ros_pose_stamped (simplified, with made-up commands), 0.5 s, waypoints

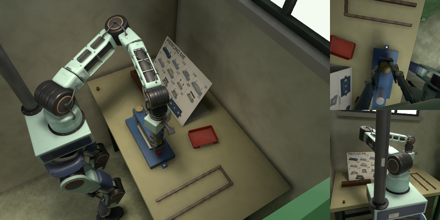R 341 -222 155, 0 0 -100, -92 -40 0, 33. Base. Camera 88 -711 1099, 30 52 -80, 88 -48 2
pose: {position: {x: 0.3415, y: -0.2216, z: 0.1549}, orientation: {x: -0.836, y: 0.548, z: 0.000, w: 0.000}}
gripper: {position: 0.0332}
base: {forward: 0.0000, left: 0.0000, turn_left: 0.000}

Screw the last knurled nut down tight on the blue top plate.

pose: {position: {x: 0.3412, y: -0.2216, z: 0.1558}, orientation: {x: -0.829, y: 0.559, z: 0.000, w: 0.000}}
gripper: {position: 0.0474}
base: {forward: 0.0000, left: 0.0005, turn_left: 0.000}
